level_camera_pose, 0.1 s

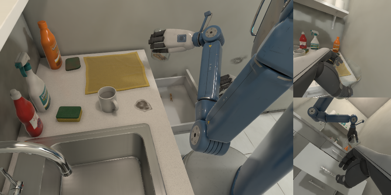R 484 900 929, -79 60 -15, -59 -80 -11, 30, tips 21 41 177, 30 92 178, 6 92 178, -18 93 173, -39 95 156. L 107 540 955, -31 62 73, 95 20 23, 107, tips 22 -4 177, 30 -132 178, 6 -132 178, -18 -128 172, -39 -127 155. Camera 989, 2 71 70, 100 -3 0
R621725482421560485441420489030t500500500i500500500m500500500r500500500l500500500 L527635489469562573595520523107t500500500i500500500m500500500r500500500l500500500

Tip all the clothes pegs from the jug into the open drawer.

R621725482421560486441420489030t500499500i501500500 L533648492474566570596524513092t501478501i500513501m500508500r500503500l499497499
